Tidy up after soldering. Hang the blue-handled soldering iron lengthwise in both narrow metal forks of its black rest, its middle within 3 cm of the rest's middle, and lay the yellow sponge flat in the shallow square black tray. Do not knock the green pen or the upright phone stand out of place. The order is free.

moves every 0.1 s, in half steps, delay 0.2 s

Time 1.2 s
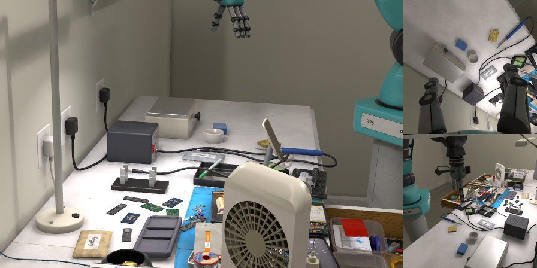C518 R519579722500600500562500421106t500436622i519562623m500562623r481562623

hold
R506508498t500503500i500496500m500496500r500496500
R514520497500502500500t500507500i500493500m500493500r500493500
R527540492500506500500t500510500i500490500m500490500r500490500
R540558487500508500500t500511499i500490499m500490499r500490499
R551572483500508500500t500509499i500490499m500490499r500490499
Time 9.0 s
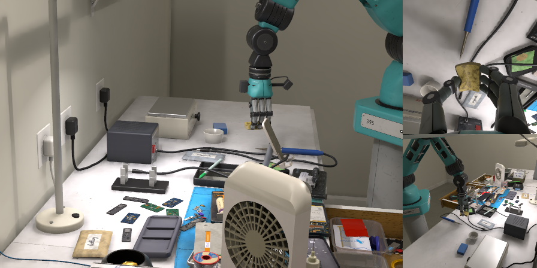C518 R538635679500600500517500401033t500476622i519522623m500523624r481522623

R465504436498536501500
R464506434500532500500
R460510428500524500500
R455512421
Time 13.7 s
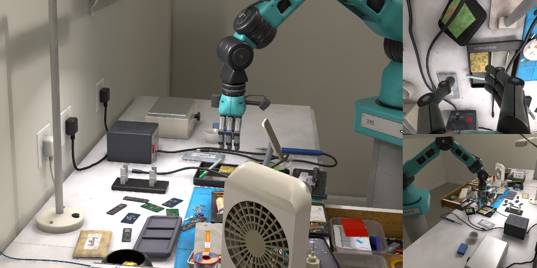C518 R521638647501600507481507402052t500466622i519533623m500533623r481533623

hold
Rt500496501i500507501m500504501r500507501
Rt500486503i500522501m500514503r500522500
Rt500476501i500536496m500524501r500536496
Rt500477500i500540489m500525499r500540489
Rt500481497i500530488r500530487
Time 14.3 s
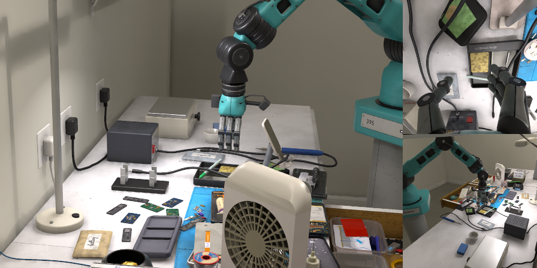C518 R521638647502600507481507402084t500451624i519559623m500550626r481559623

Ri500516491m500509498r500516491
Rt500494498i500510492r500509494
Ri500506494
R503498501t500501500i500505496m500499500r500505496
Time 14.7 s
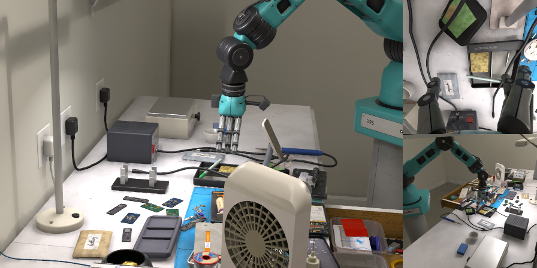C518 R521638647502600507481507402106t500438622i519581613m500562623r481581612

R511496513t500505500m500495500
R525494527t500509500m500492500
R546492547t500510500m500490500
R564488561t500510499m500490499
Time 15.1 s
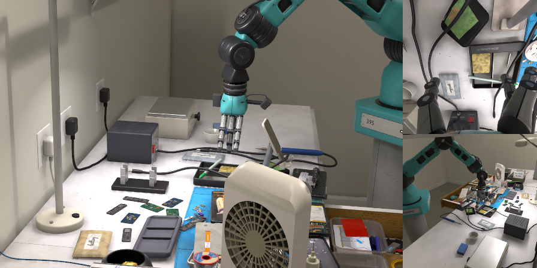C518 R524637650502600507481507402101t500442622i519587608m500557624r481586609

R576486570498498501500t500508499m500490499
R581488572494496502500t500507499m500490499
R589492571491496504500t500506500m500490500
R593496570489494506500t500506500m500489500
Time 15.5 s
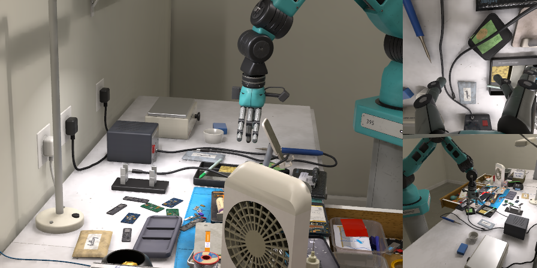C518 R539634663500600505482505402078t500452622i519586609m500545623r481586608

R594504563489492506500t500507500m500488500
R592514561489492504500t500508500m500488500
R587526559493496503500t500508500m500495500
R576532555496498501500t500508500m500495500
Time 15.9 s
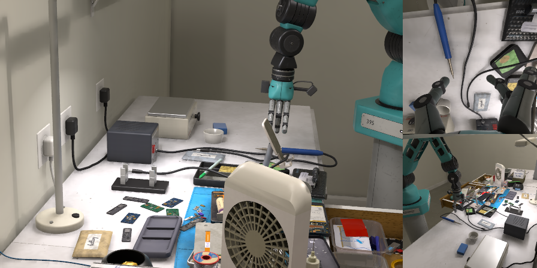C518 R558635677496600497487497401059t500458622i519586609m500532623r481586608

R556530541t500508500m500496500
R536522527t500508500
R518514513t500504500
R506506504t500505500
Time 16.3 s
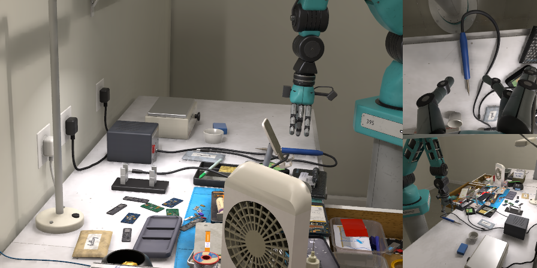C518 R571641686495600495488495401045t500467622i519586609m500527623r481586608

Rt500505500
Rt500503499m500495499r500499501
R500500500t500501500m500499500r500501500
Rt500502500m500498500
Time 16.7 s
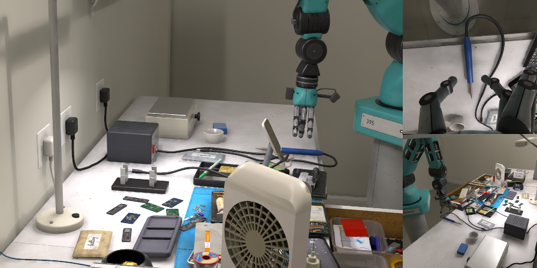C518 R572642686495600495488495401038t500471622i519586609m500524623r481586609

Rm500502500
hold
R500502500
R500514500501500502500
R502528499
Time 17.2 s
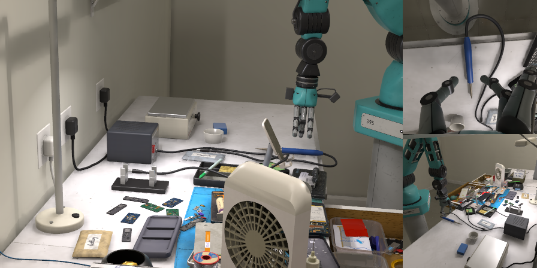C518 R572642686495600495488495401038t500473622i519586609m500525623r481585609

R504538500501500502500
R504542500500500504500
R504538499
R502532499
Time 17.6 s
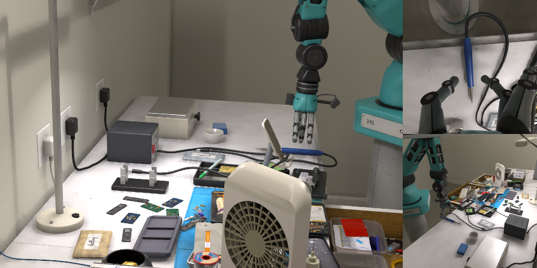C518 R572649686493600496488495401038t500473622i519586609m500526623r481585609

R500528500
R500524500
R500516500
hold
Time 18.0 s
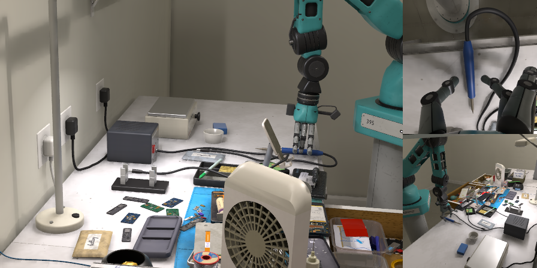C518 R573655686492600496488495401038t500473622i519586609m500526623r481585609

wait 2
R499500498
R499498498t500501500m500499500r500501499
Rt500505500m500496500
hold
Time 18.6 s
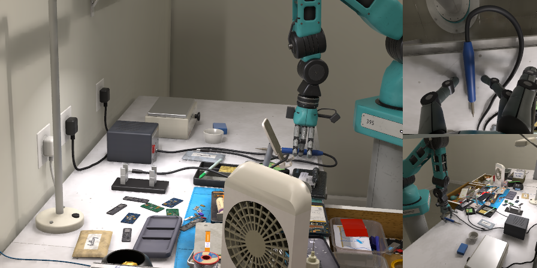C518 R573655686492600496488495401038t500473622i519586609m500526623r481585610

Rt500505500m500496500
Rt500505500m500496500
Rt500505500m500496500
Rt500505500m500496500
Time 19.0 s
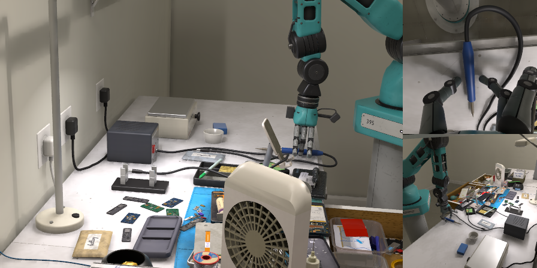C518 R573655686492600496488495401028t500478622i519586609m500521623r481585610

Rt500505500m500496500
Rt500505500m500496500
Rt500505500m500496500
Rt500505500m500496500
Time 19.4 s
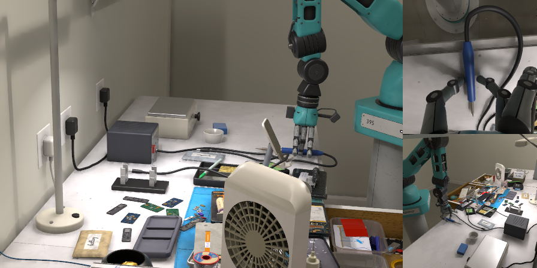C518 R573655686492600496488495401018t500484622i519586609m500517623r481585610

Rt500505500m500496500
Rt500504498m500494498
Rt500511495i500498502m500482492r500499501
Rt500519490i500495504m500471484r500496503
Rt500520489i500494505m500470482r500494505
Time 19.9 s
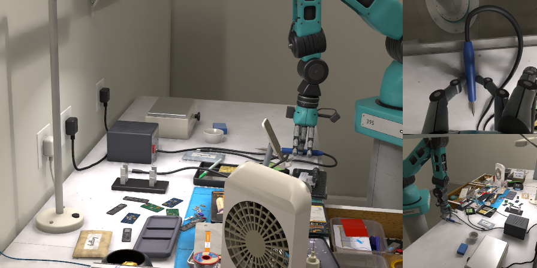C518 R573655686492600496488495401013t500487622i519586609m500514623r481584610

Rt500521489i500494504m500470482r500494505
Ri500495504m500470483r500495504
Ri500494504r500495503
Ri500494504
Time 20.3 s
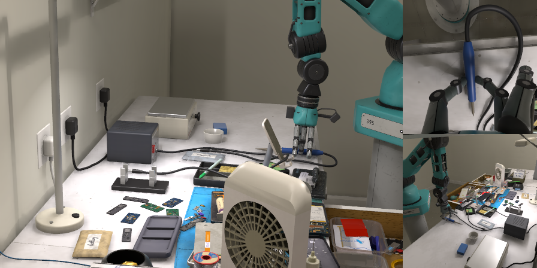C518 R573655686492600496488495401011t500488621i519579614m500513622r481579615

hold
R500498500t500520490i500494503r500495503
R500486500
R498470501i500495503r500494503
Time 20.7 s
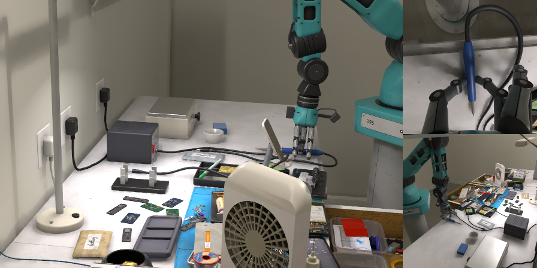C518 R573655686492600496488495401011t500488621i519573618m500513622r481574618

R494452500i500495503
R489438500
R485422499i500498501r500497501
R482414498
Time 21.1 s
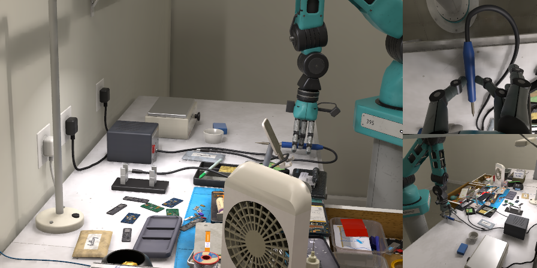C518 R572648686492600496488495401011t500488621i519568621m500513622r481568621

R484428497
R489450498
R494476500
hold
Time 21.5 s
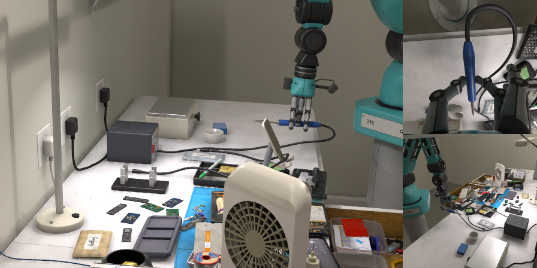C518 R568632686492600496488495401011t500488621i519567622m500513622r481566621

hold
hold
R495482498
R488462496
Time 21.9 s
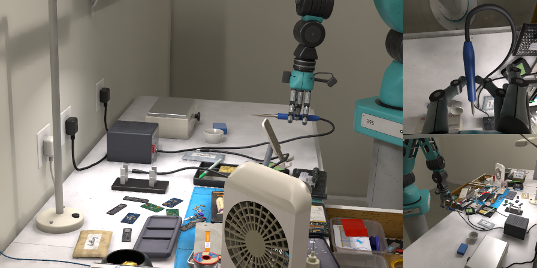C518 R568630686493600496488495401011t500488621i519567622m500513622r481566621

R479434495
R469412492
R462398489
R456396485
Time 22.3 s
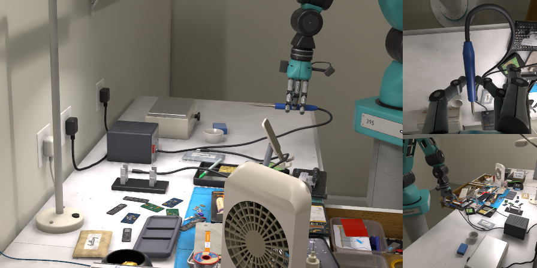C518 R564618685492600496488495401011t500488621i519567622m500513622r481566621

R451400478
R444404472
R436412467
R431420460
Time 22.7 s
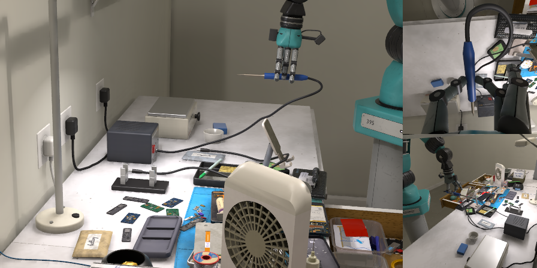C518 R552594680492600496488495401011t500488621i519567622m500513622r481566621

R423432448
R418446441
R412462437
R411472433
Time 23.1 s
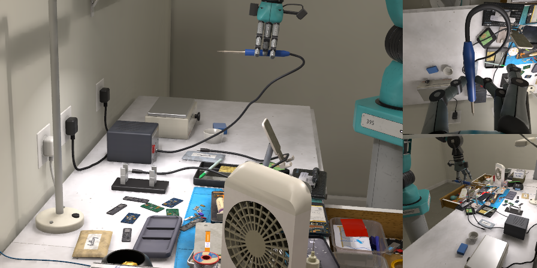C518 R535580669493600496488495401011t500488621i519567622m500513622r481566621

R410482431
R408490428
R407498428497502510500
R410504431496504517500
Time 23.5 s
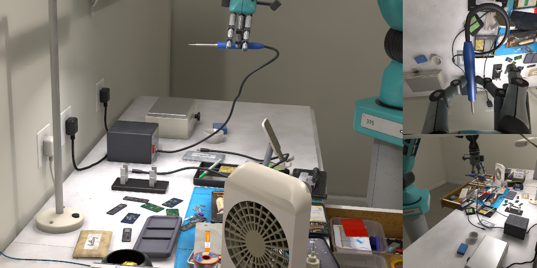C518 R516577654493600496488495401011t500488621i519567622m500513622r481566621

R412512431494506524500
R412520431493506526500
R414526432494506528500
R413534435494506528500
